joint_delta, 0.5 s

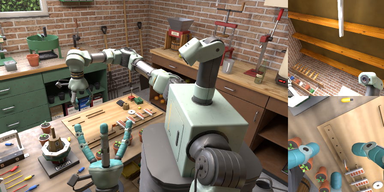R joints 107 59 -99 95 -119 116 -73, 493 -379 255, 0 1 -100, -35 -94 -1, 53, tips 0 -36 146, 30 17 146, -29 17 146. L joints 15 22 -10 135 -30 34 -89, 339 116 475, 5 -56 82, -6 82 57, 142, tips 0 82 147, 71 -41 147, -71 -41 147. Torso joints 400. Base. Camera 304 562 813, -13 -87 -48, -99 12 5

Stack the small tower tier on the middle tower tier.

R463683490570463460559501t500501501i501501500m498501500 L500500501498500502499500 B500500500
